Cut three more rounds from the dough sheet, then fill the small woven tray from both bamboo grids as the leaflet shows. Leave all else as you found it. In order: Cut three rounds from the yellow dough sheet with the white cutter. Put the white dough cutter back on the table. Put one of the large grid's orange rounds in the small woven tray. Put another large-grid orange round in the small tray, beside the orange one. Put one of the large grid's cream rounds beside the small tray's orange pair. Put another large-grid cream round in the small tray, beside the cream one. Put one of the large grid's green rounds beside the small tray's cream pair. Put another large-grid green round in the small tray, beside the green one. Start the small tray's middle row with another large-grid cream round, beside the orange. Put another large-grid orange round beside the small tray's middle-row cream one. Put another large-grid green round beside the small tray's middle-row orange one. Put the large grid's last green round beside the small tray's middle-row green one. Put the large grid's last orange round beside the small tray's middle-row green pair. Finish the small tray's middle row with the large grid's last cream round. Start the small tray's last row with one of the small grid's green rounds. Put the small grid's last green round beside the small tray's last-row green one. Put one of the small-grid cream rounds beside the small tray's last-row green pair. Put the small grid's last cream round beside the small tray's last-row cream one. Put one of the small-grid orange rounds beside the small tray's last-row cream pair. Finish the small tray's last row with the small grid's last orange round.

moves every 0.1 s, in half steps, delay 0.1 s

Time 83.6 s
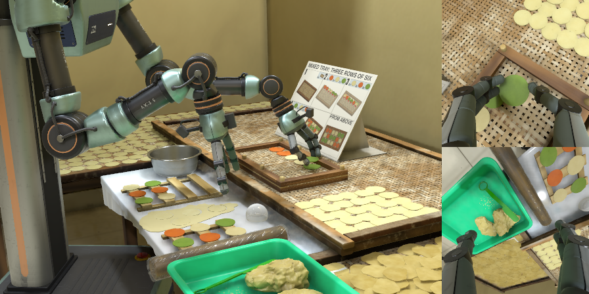C516 R499606573520598498511500599126t500425646i512574647m488574647e414581579 L564634692546587480444511418042t500530645i512474646m488466647e460570708

L521520500
L506514501
L500508500
L500502500
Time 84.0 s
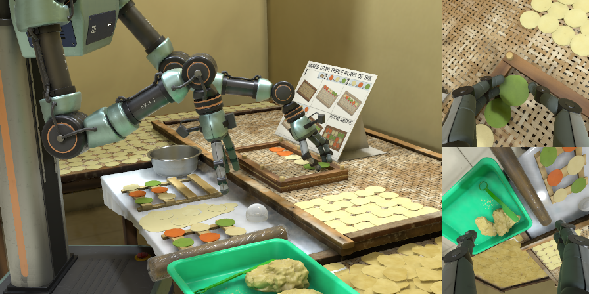C516 R499606573520598498511500599126t500425646i512574647m488574647e414581579 L568639692546587480444511418042t500530645i512474646m488466647e465567708

hold
hold
Lt500497500m500504500
L498498499t500499500m500500501
Lt500501500i500498500m500498500
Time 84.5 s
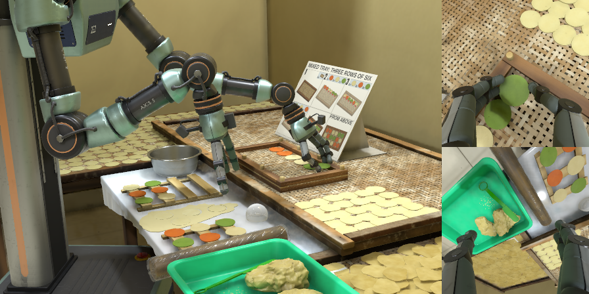C516 R499606573520598498511500599126t500425646i512574647m488574647e414581579 L568639692546587480444511418043t500531645i512474646m488466647e465567707

Lt500503500i500497500m500497500
Lt500504500i500495500m500496500
Lm500495500
Lt500504500
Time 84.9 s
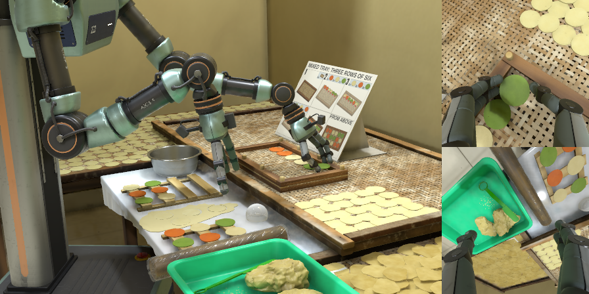C516 R499606573520598498511500599126t500425646i512574647m488574647e414581579 L568639692546587480444511418047t500533645i512470646m488466646e465567707

Lm500494500
Lt500504500m500493500
Lm500492500
Lt500504500
L500498500m500492501
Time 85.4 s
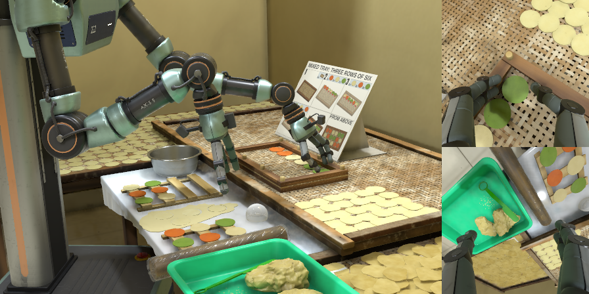C516 R499606573520598498511500599126t500425646i512574647m488574647e414581579 L568639692546587480444511418051t500534645i512469646m488463646e465567707

L500494500
L500488500m500492501
L499486502t500501500
L499486502t500499500i500497500m500499500
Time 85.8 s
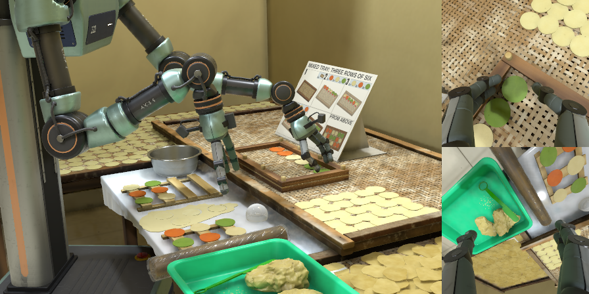C516 R499606573520598498511500599126t500425646i512574647m488574647e414581579 L568637692546587480444511418057t500537645i512469646m488456647e464567708

L497490501i500496501m500506500
Lm500508500
Lt500500501
Lm500504500
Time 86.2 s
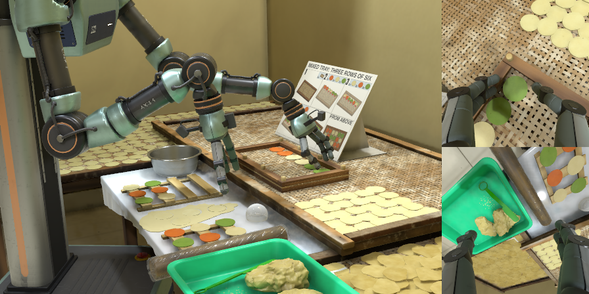C516 R499606573520598498511500599126t500425646i512574647m488574647e414581579 L568636692546587480444511418055t500536645i512466647m488462647e464567708

Li500499500
L493494501t500504500i500495500m500497500
L480486498m500497500
L460484498500502500500
L439482498500508500500
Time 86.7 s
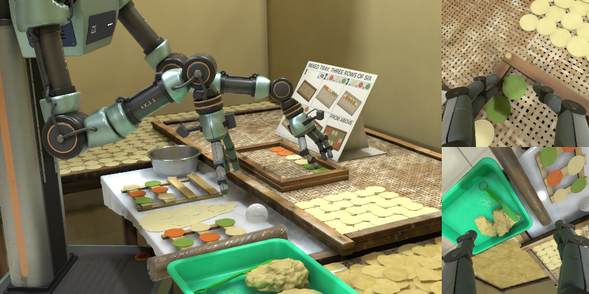C516 R499606573520598498511500599126t500425646i512574647m488574647e414581579 L566635692546587480444511418060t500539646i512462647m488462647e459571708

L419482498500514500500
L403482496500520500500
L395486496500526500500
L390488496498532499500
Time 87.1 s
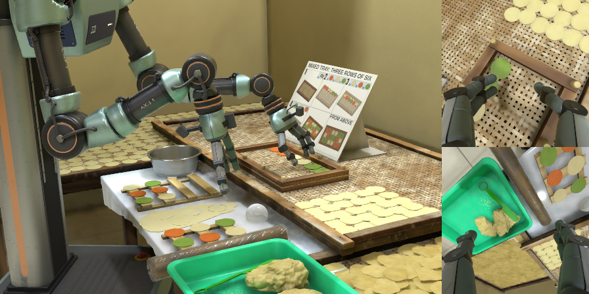C516 R499606573520598498511500599126t500425646i512574647m488574647e414581579 L547631691543587475435511425062t500540646i512461647m488461647e440579713

L390490496497534501500
L388492495499536502500
L390494496500536500500
L392498497500538500500
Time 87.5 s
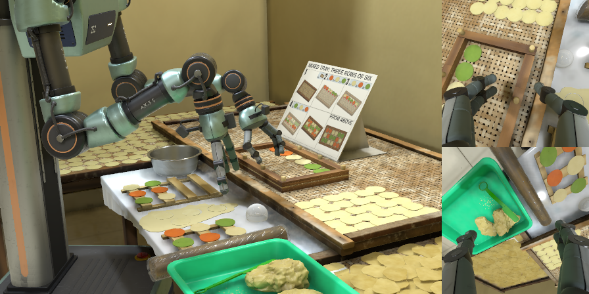C516 R499606573520598498511500599126t500425646i512574647m488574647e414581579 L523629690536587465418511444062t500540646i512461647m488461647e421581721

L392500497499540502500
L393502495499540502500
L392506497499538502500
L392508497500538500500
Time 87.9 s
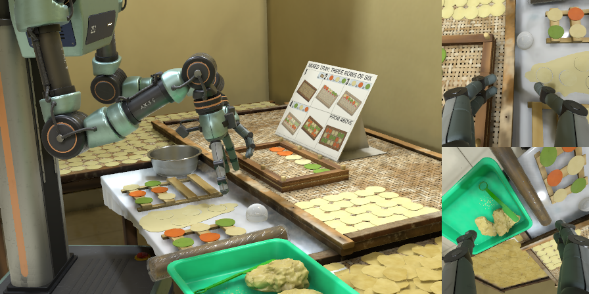C516 R499606573520598498511500599126t500425646i512574647m488574647e414581579 L500630689524587457406511469062t500540646i512461647m488461647e405578729

L392512497500536500500
L392518497499536502500
L397524495499534502500
L397532495499532502500
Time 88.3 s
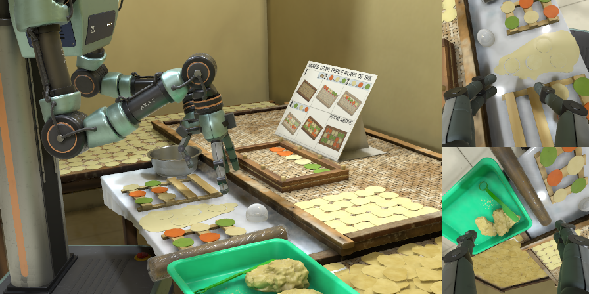C516 R499606573520598498511500599126t500425646i512574647m488574647e415581579 L476633688512587452401511496062t500540646i512461647m488461647e390573733

L406542496500526500500
L419552498500522500500
L437556497500518500500
L460554498499512502500
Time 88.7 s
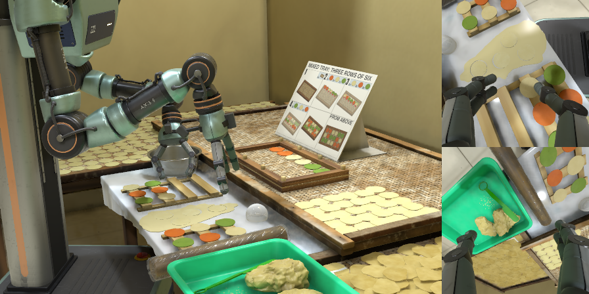C516 R499606573520598498511500599126t500425646i512574647m488574647e415581579 L457643687502587450402511515062t500540646i512461647m488461647e380569730

L479544500500506500500
L491530500
L497516501
L500506500
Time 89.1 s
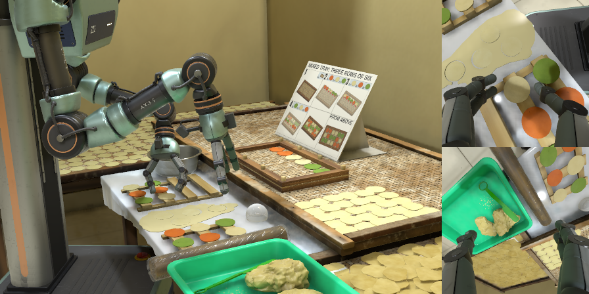C516 R499606573520598498511500599126t500425646i512574647m488574647e415581579 L453652687500587450402511519062t500540646i512461647m488461647e380570727

L500502500
hold
hold
hold
L499512502t500492500i500508500m500508500
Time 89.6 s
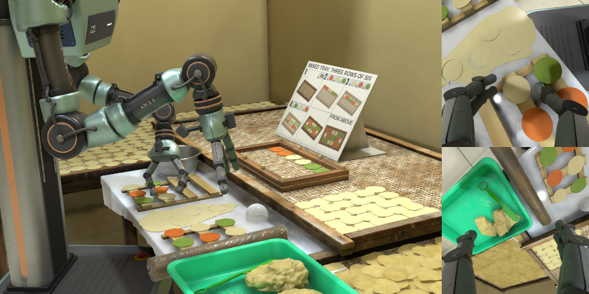C516 R499606573520598498511500599126t500425646i512574647m488574647e415581579 L453652687500587450402511519062t500540646i512461647m488461647e381570727

L499522502t500498500i500502500m500502500
L500518500t500494499i500504499m500504499
Lt500495500i500505500m500505500
Lm500505500
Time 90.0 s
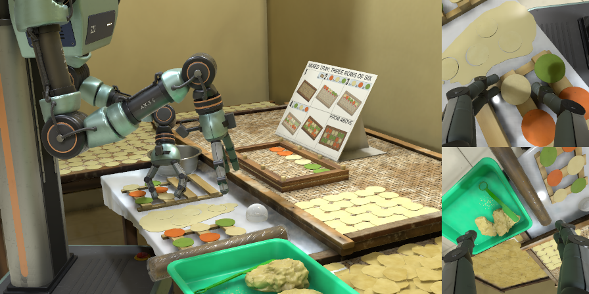C516 R499606573520598498511500599126t500425646i512574647m488574647e415581579 L453656687500587450402511519053t500535645i512465646m488465647e382571726

Lt500496500i500505500m500505500
Lt500499500i500501500m500501500
L497498501t500495499i500502499m500504499
L497486501t500493499i500503500m500505499
